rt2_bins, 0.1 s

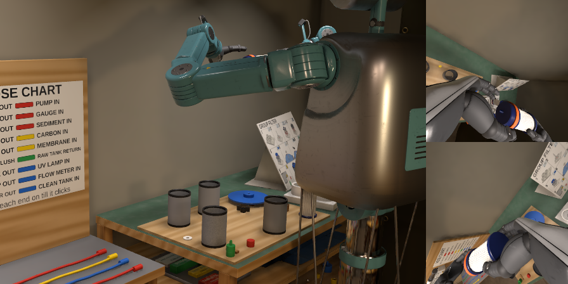R 527 -79 537, -2 100 -7, 59 -5 -80, 46, tips 15 16 124, 24 77 126, 7 77 126. L 527 64 545, 0 -100 -1, -58 -1 82, 77, tips 15 0 124, 24 -92 126, 7 -92 126. Base. Camera -934 1183 658, 80 -56 -21, -57 -82 3

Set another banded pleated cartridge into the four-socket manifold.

0 126 111 120 109 121 135 173 128 128 128 128 128 128 128 128 128 123 120 120 136 118 117 51 128 128 128 128 128 128 128 128 128 128 128 128
